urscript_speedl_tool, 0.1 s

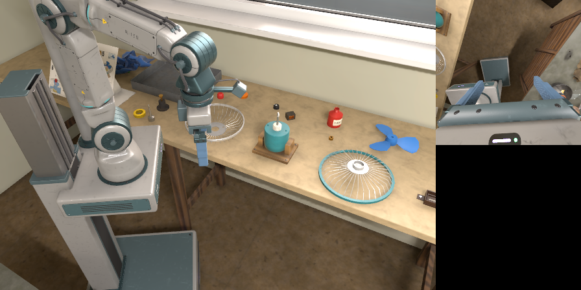R -61 544 623, 0 100 0, 5 0 -100, 110. Base. Camera 1753, -3 66 75, 100 5 0

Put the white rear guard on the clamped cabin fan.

speedl(in_tool([0.079, -0.151, 0.095, 0.00, 0.00, 0.00]), a=5)
rq_move(90)
set_base([0.000, 0.000, 0.00])
